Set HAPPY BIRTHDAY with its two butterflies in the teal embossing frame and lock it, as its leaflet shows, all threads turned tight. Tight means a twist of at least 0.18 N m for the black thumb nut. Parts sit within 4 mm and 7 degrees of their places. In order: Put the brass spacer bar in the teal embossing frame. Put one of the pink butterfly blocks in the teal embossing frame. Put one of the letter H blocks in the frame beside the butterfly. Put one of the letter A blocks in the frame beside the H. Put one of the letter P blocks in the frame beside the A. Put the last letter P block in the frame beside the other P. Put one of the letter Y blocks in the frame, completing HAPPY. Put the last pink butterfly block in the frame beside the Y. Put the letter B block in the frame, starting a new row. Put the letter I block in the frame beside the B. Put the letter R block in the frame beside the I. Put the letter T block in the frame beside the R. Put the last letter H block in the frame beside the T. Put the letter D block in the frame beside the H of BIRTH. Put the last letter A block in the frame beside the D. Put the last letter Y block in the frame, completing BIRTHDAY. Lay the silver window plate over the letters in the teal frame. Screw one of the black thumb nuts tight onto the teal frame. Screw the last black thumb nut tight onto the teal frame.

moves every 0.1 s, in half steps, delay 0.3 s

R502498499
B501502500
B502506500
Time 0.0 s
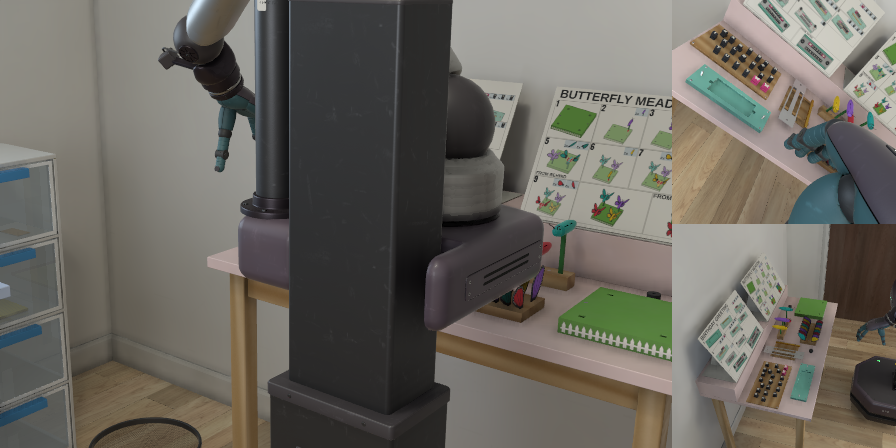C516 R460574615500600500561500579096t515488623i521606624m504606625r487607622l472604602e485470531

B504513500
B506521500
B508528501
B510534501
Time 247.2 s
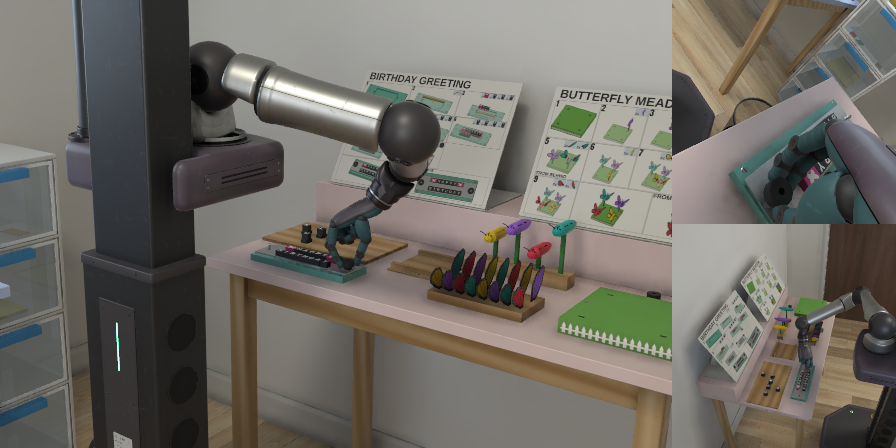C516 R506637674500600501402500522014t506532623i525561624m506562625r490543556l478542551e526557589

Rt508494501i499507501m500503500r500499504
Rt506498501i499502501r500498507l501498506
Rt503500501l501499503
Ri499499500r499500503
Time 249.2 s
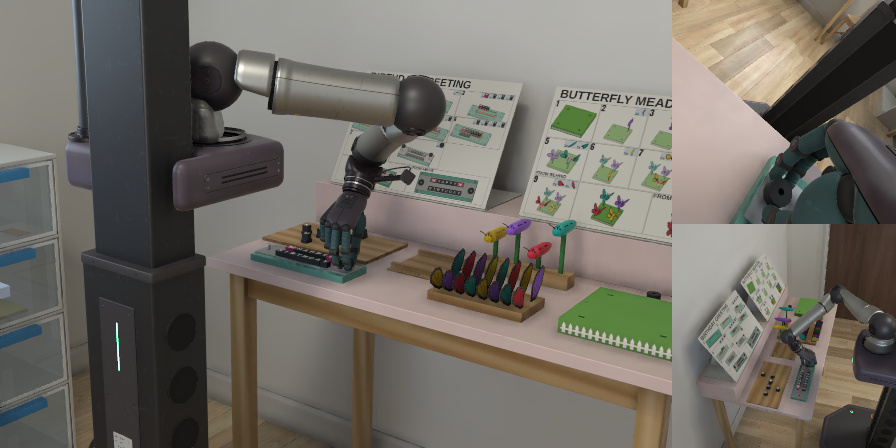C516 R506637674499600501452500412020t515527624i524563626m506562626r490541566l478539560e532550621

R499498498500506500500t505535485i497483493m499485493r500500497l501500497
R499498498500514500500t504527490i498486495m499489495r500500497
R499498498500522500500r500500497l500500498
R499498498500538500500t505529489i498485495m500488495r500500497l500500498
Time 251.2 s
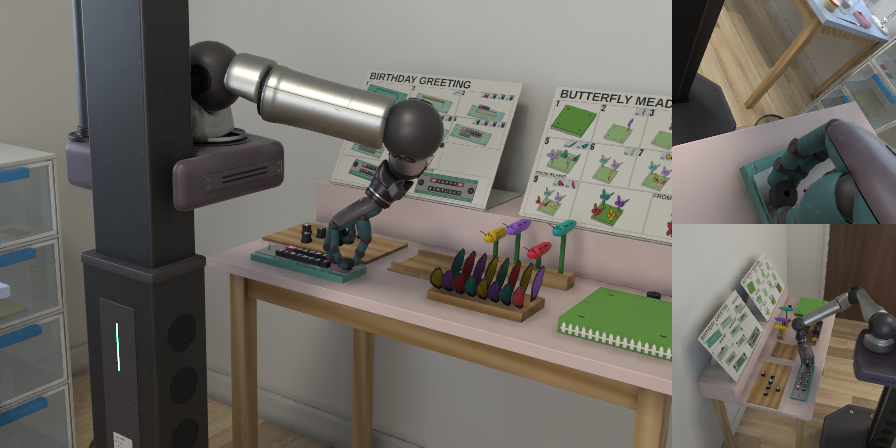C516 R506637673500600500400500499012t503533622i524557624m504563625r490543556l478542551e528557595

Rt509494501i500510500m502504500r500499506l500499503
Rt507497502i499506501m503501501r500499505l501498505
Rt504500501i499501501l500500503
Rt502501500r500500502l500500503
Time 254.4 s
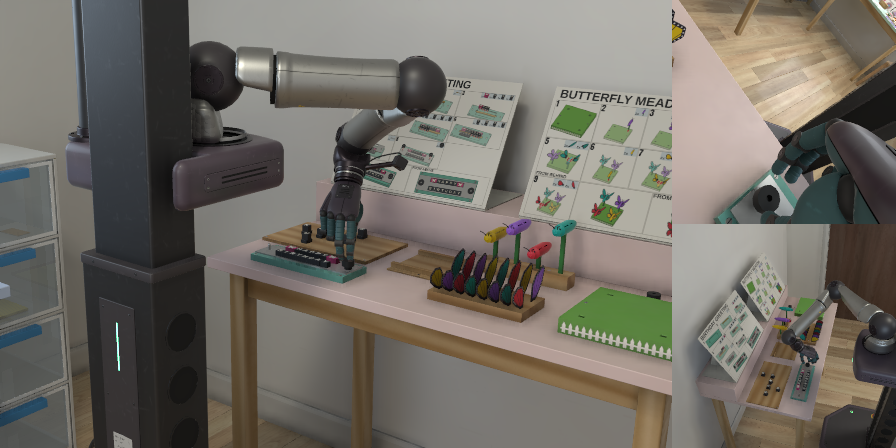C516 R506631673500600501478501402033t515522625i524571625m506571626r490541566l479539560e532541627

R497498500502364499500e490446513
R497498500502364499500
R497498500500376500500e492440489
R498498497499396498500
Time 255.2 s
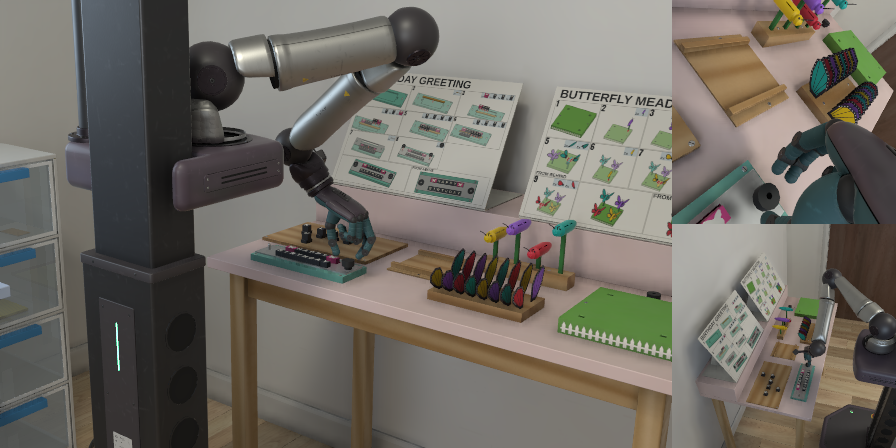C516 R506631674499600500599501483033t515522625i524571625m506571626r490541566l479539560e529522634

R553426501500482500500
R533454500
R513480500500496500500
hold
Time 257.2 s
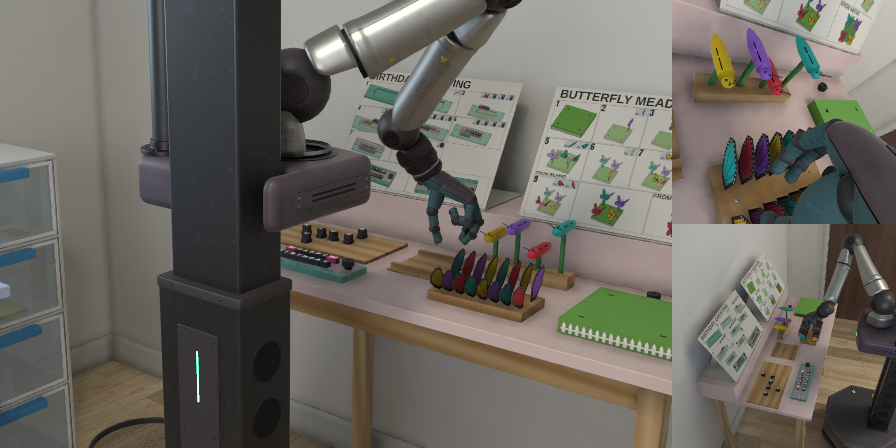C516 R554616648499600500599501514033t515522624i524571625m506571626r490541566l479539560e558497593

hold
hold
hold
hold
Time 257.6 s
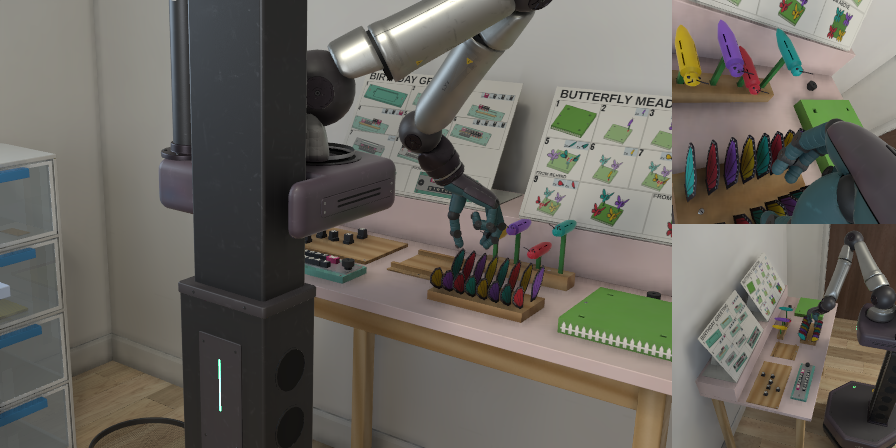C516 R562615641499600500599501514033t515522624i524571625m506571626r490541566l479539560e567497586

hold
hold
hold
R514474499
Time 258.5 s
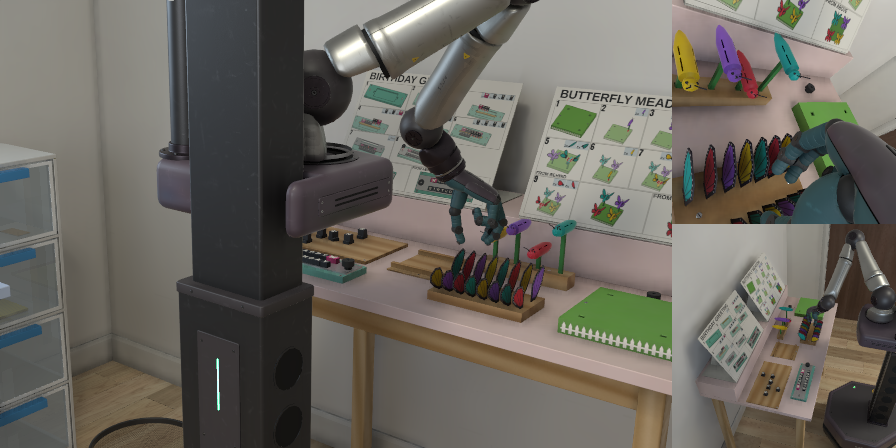C516 R564612641500600499599500514033t515522624i524571625m506571626r490541566l479539560e564493584

R642490503e505510476
R647496502e515520486
R647498502e520526493
R646498501500498497500e523532498
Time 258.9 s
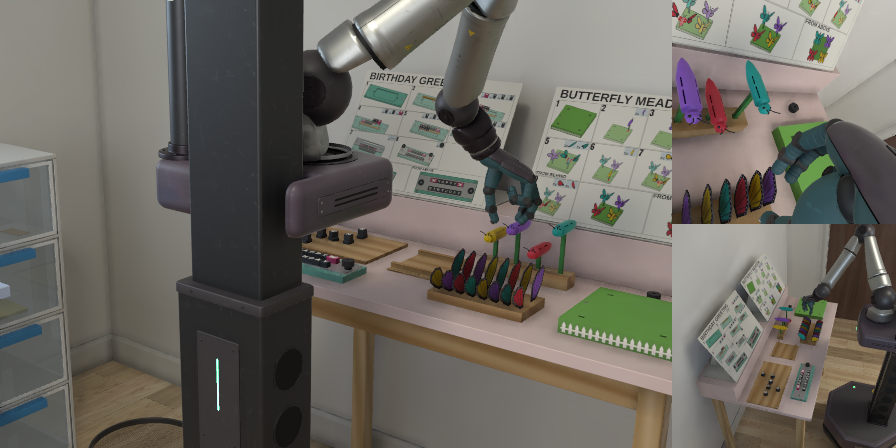C516 R578604642499600499599501514033t515522624i524571625m506571626r490541566l479539560e558485577

R646498501e527538502
R644498502e529544506
R644498502e532552509
R642500503
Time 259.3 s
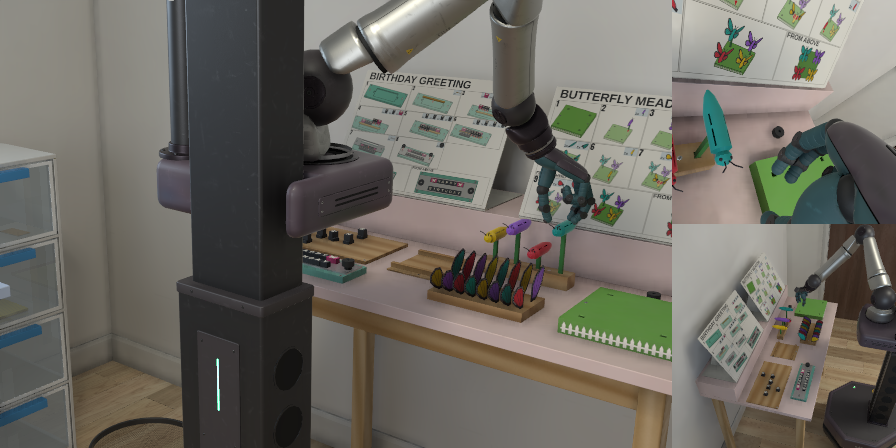C516 R606603642499600499599501514033t515522624i524571625m506571626r490541566l479539560e561489575

R635514503
R621534501
R594568502
R567594502
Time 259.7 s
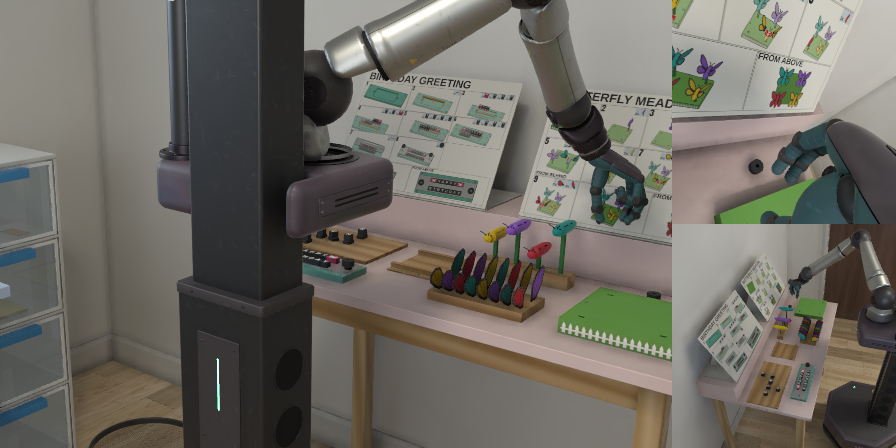C516 R627603643500600499599501515033t515522624i524571625m506571626r490541566l479539560e566498577

R536610501
R516610501
R500594500
R496568501
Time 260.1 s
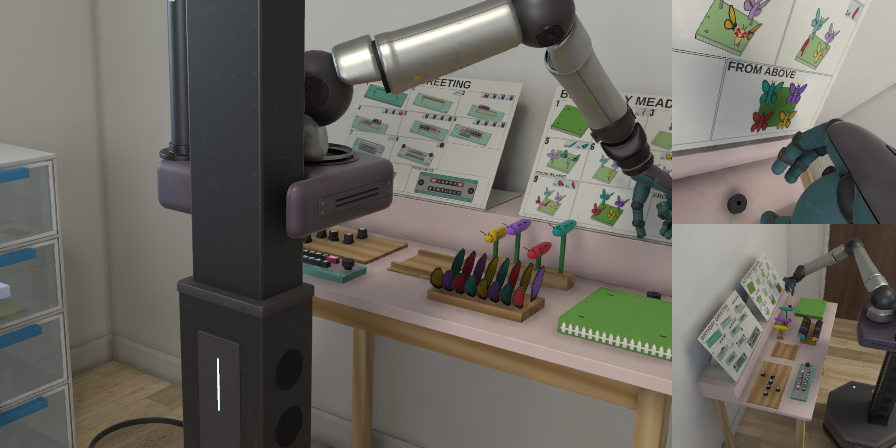C516 R649612643499600499599501515033t515522624i524571625m506571626r490541566l479539560e573512581

R496538501
R497516500502500499500
hold
hold
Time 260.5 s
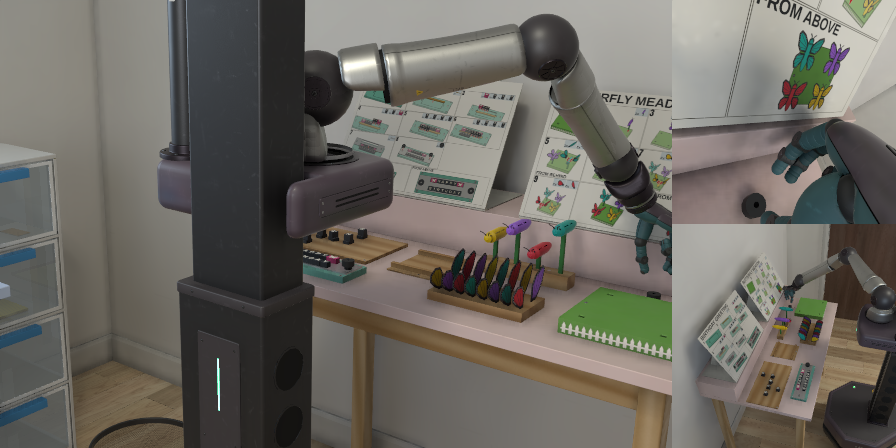C516 R651629643500600499599500515033t515522624i524571625m506571626r490541566l479539560e576524585

hold
hold
hold
R496498501
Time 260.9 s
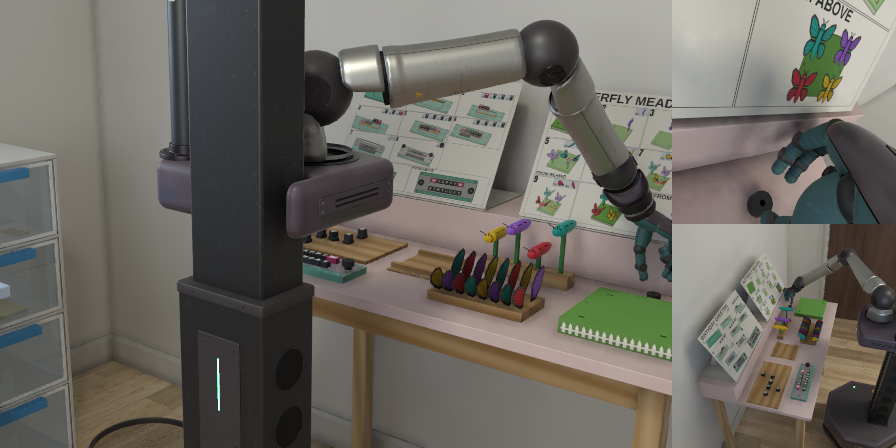C516 R651631643500600500599500515033t515522624i524571625m506571626r490541566l479539560e576525585

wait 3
R497504500500496500500
R498512497499490498500
R498518494499486498500
R497520492500486497500
R498524494502490499500e503524488
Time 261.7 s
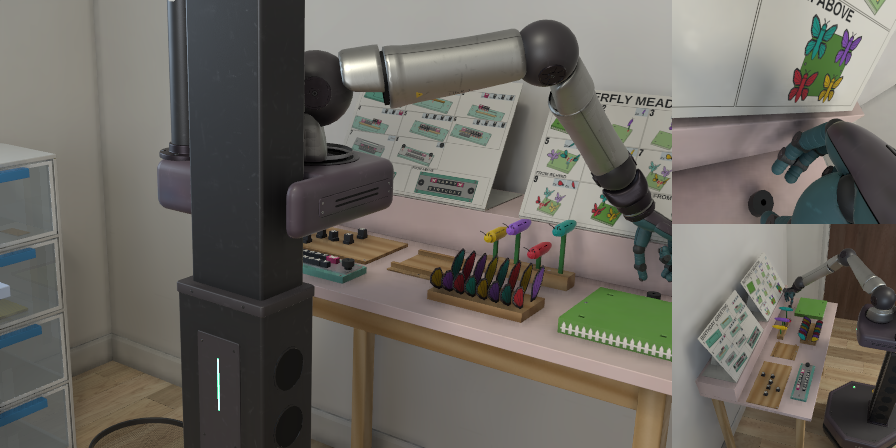C516 R651631644500600500599500515033t515522624i524571625m506571626r490541566l479539560e576525585

R498528497
R497530500
R498526501
R496520501
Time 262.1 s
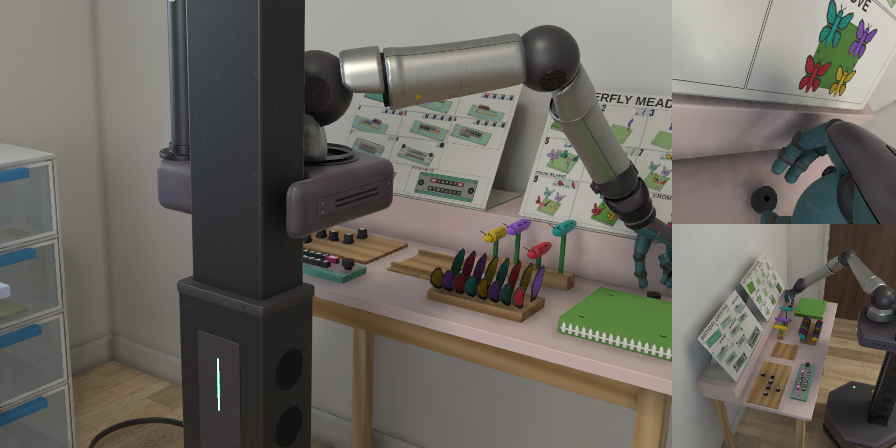C516 R651634643501600500597499522033t515522624i524571625m506571626r490541566l479539560e576527584

R497514500
hold
hold
hold
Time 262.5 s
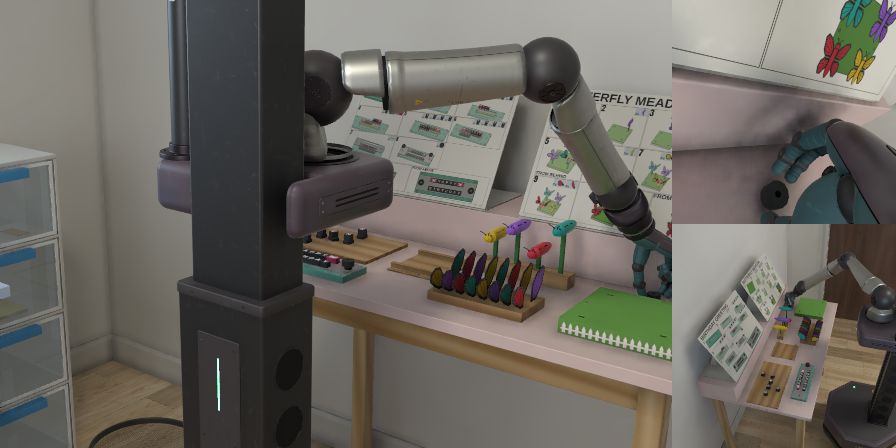C516 R650640643501600500597499524033t515522624i524571625m506571626r490541566l479539560e577531584

Rt500506500i500495500m500494500
hold
Rt500506500i500494500m500494500
Rt500505500i500494500m500494500
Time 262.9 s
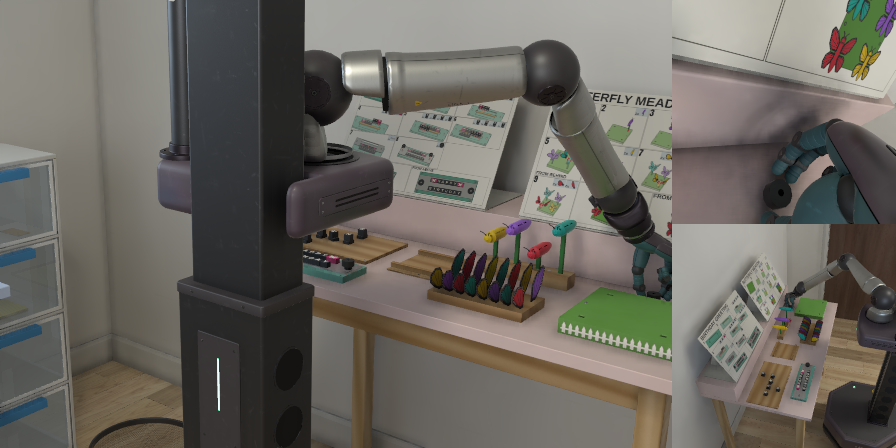C516 R650641643501600500597499524033t515523624i524571625m506571626r490541566l479539560e577532584

Rt500504500i500494500m500494500
Rt500501499i500499499m500499499
Rt501507498i499498499m500498498r500500499l500500499
Rt501513496i499496498m500496497r500500497l500500497
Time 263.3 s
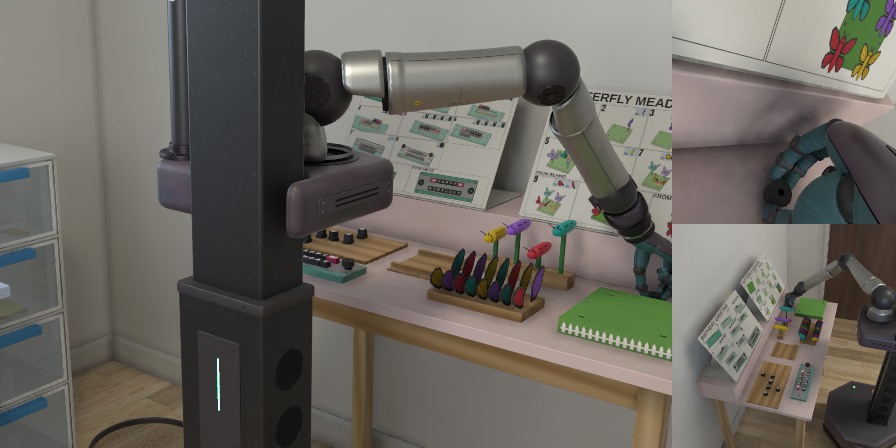C516 R650641643501600500597499524020t515529625i524564626m506563626r490541566l479539560e577532584

Rt502515496i499493498m500494498l501500497
Rt501514496r500500497
Rm500493498r500500497l501501497
hold
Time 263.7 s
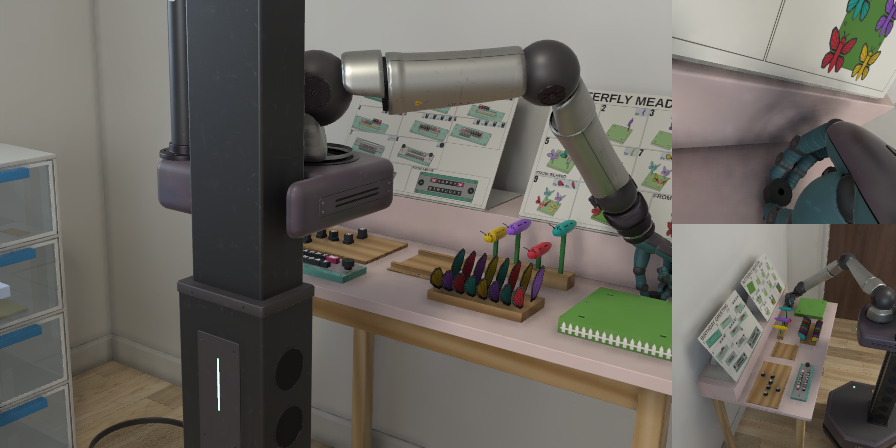C516 R650641643501600500597499524018t515530624i524563625m506563625r490540564l479539558e577532584

Rr499500497l500500498
Ri498493498r499500497l500500498
hold
R497492500r500501497l500501498
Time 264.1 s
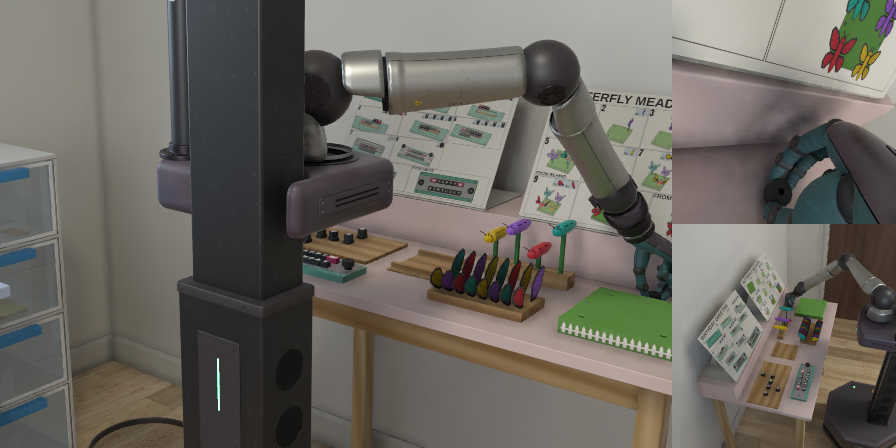C516 R650641643501600500597499524017t515530624i524563625m506563625r491540561l479540554e577532584

R497482500
R497468500
R499452498r500501499l500501499
R497432500
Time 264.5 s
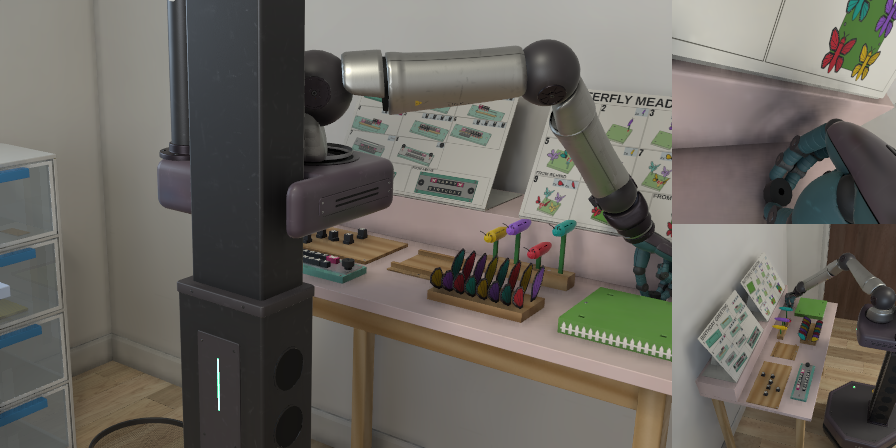C516 R650641643501600500597499524017t515530624i524563625m506563625r490540558l479540552e577532584

R497410500
R497396500r500501499
R497394500
R490398503500496500500
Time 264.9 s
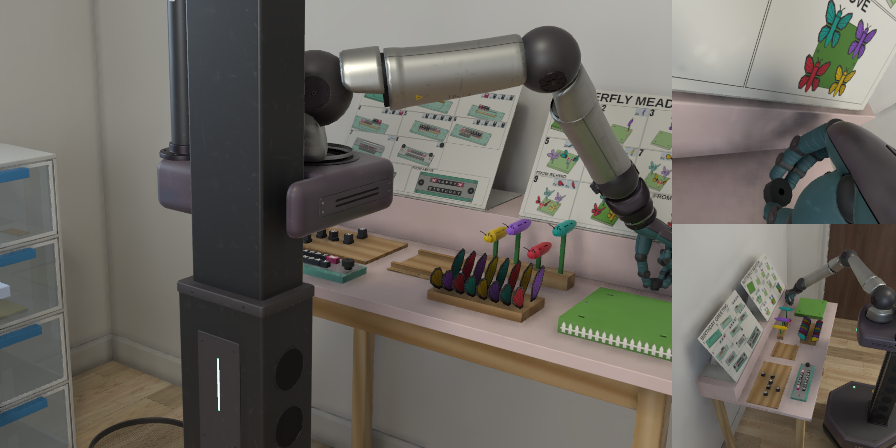C516 R651632643501600500597499524017t515530624i524563625m506562625r490542556l478541551e576527583

R475400504498492501500e480438470
R450402510498484501500
R422406513498474501500
R396420521500464500500
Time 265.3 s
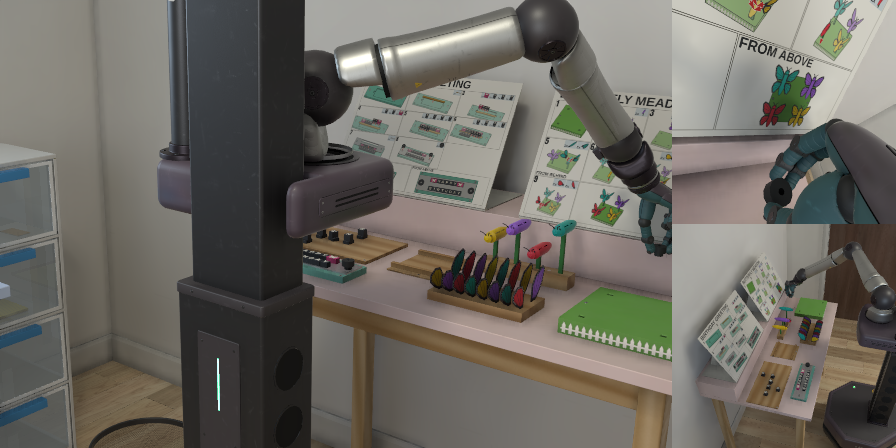C516 R650615643501600500597499524017t515530624i524563625m506562625r490542556l478541551e574515580

R376438525500456500500
R363460528500454500500
R359478529500452500500
R356492531501450502500e471464474
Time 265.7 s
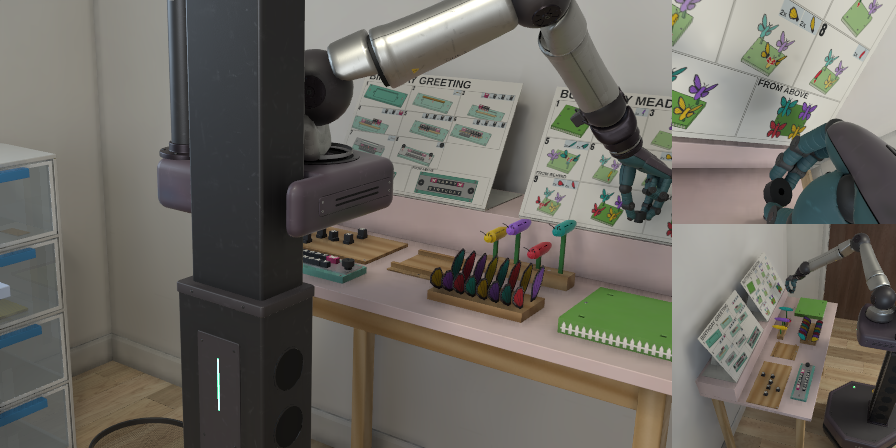C516 R640602645501600500593499536017t515530624i524563625m506562625r490542556l478541551e568503573

R356498528500450503500e476472475
R354500529500450503500e480478480
R356500528500450503500e482478489
R356500531500450500500e484480495
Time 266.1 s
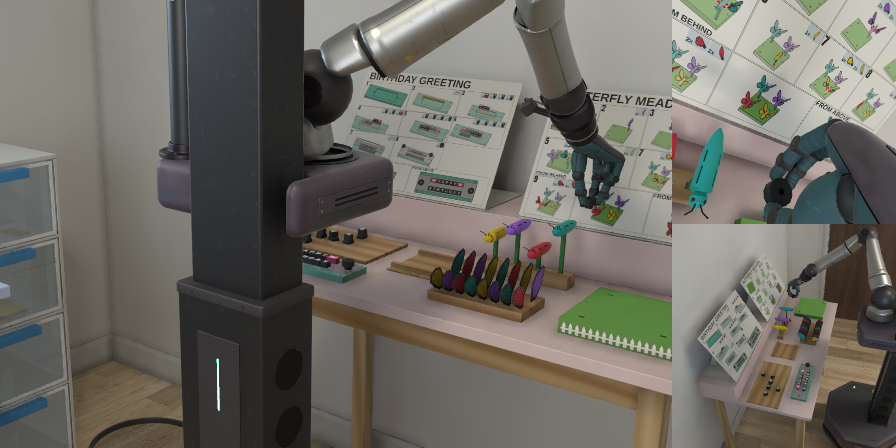C516 R615597650502600500578499563017t515530624i524563625m506562625r490542556l478541551e562493568

R357500530500450500500e486482501
R354500529500450500500e489484506
R356500528500450503500e491484512
R356500528500450503500
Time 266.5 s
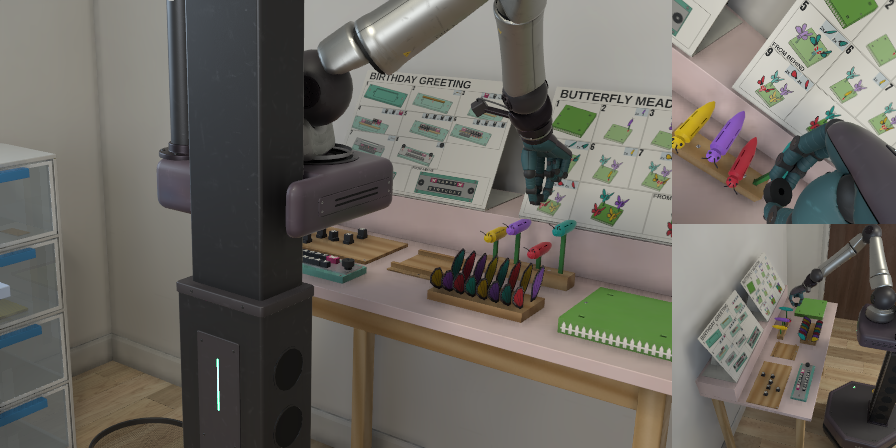C516 R591597655501600500557499582017t515530624i524563625m506562625r490542556l478541551e558489566

R356500528500452503500
R356500528500452500500
R356500528500452500500e504496535
R358500527500450500500e507498542
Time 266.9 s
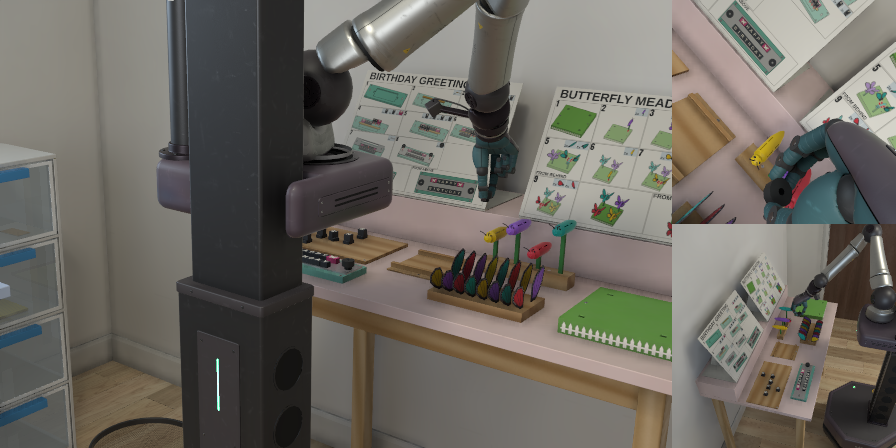C516 R570597660501600500535500594017t515530624i524563625m506562625r490542556l478541551e557486567

R358500527501450502500e507500552
R358500527500450500500e507500562
R358500527498452501500e507502572
R363498528498454501500
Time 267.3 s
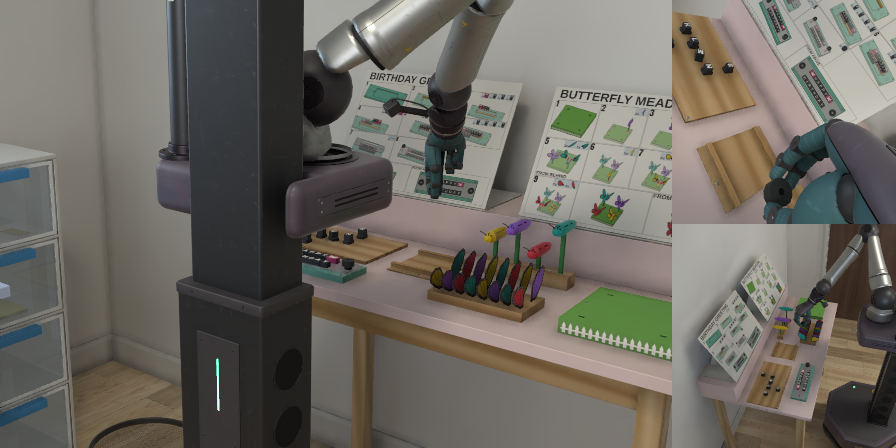C516 R544597665501600500504500600017t515530624i524563625m506562625r490542556l478541551e557485573

R374498525500456503500
R393520520501462502500
R418560514501472502500e568610557
R446596508500482500500e590666547
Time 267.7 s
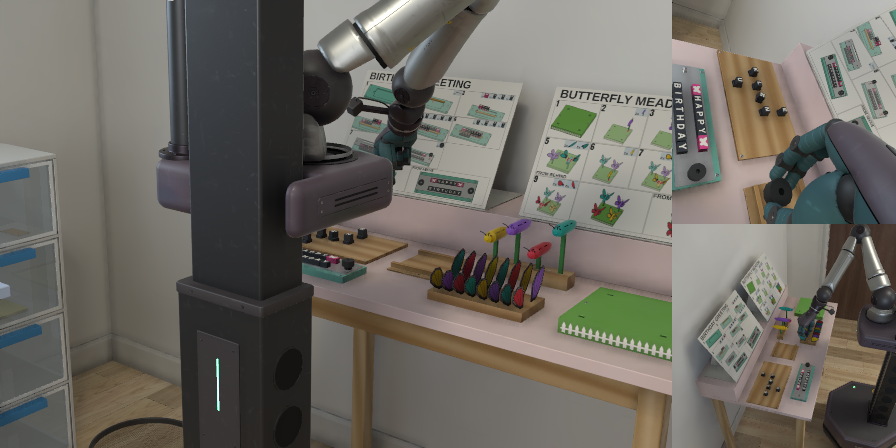C516 R521597670501600500476501597017t515530624i524563625m506562625r490542556l478541551e558485584

R472614503e584682532
R488596501e556646518
R494560499
hold
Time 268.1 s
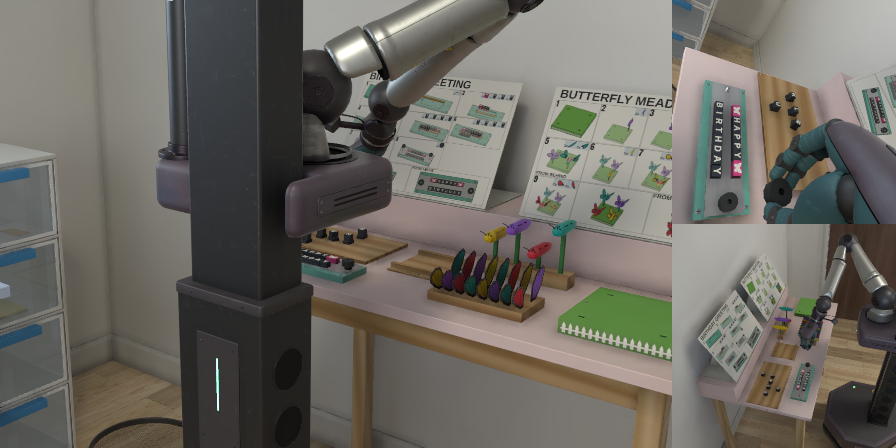C516 R508607673501600499461501592017t515530624i524563625m506562625r490542556l478541551e566498595

hold
hold
hold
hold
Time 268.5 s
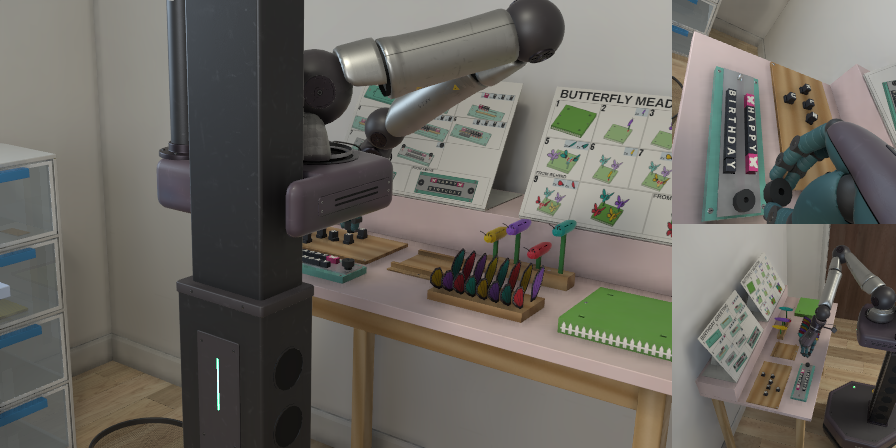C516 R507617673501600500460501592017t515530624i524563625m506562625r490542556l478541551e573517597

R500498497t500513496i499493498
R503498498
hold
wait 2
B500501500
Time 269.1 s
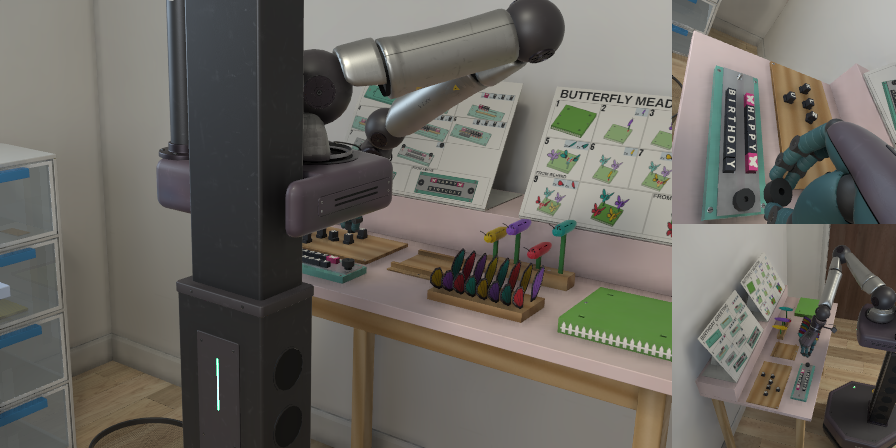C516 R507617673501600500460501592017t514530624i524563625m506563625r490542556l478541551e573517597

B500508500
B500520500
B500535500
B499548500
B499557500
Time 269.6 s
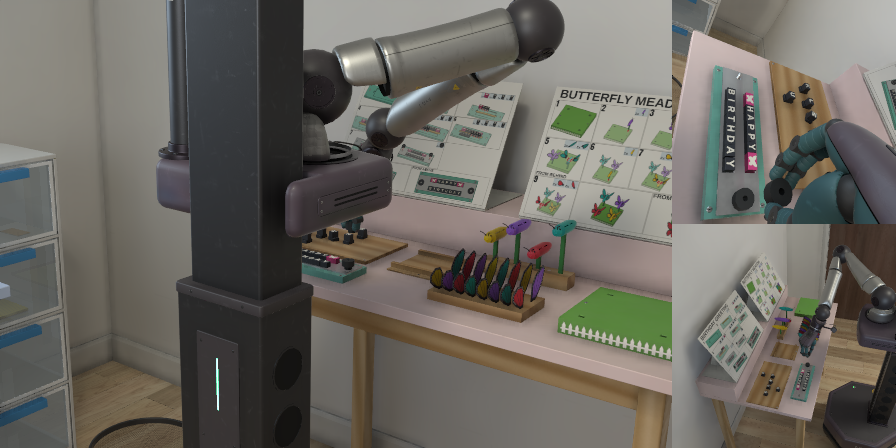C516 R507617673501600500460501592017t514530624i524563625m506563625r490542556l478541551e572517598

B499562500
B500563500
B499561500
B499555500
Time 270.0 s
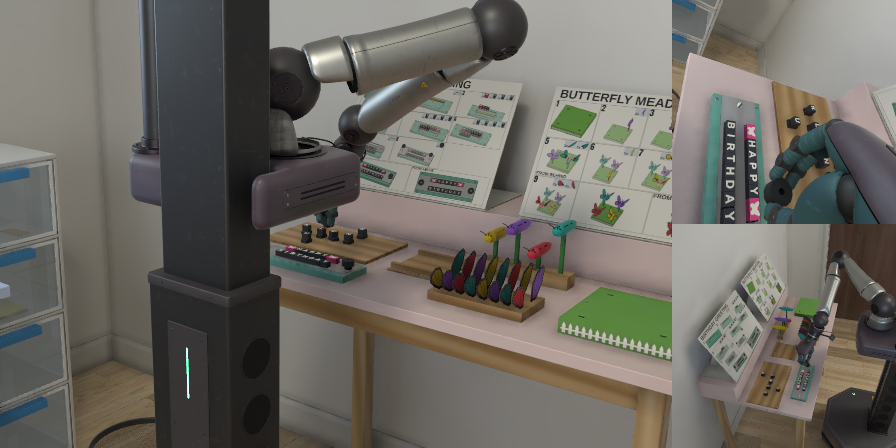C516 R492617684501600500460501592017t514530624i524563625m506563625r490542556l478541551e558517608

B499546499
B500534499
B500519500
R502500496501500502500
